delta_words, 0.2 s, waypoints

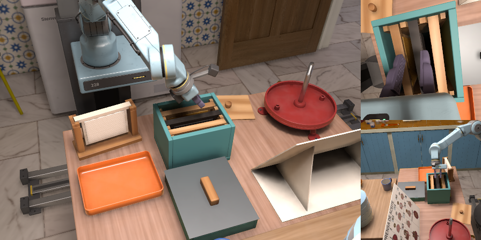R 71 677 825, 55 82 18, 32 -1 -95, 26. Base. Camera 878, 1 67 74, 100 -2 0

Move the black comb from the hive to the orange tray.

R left 9 down 16 near 3 tipaway 0 B500500500
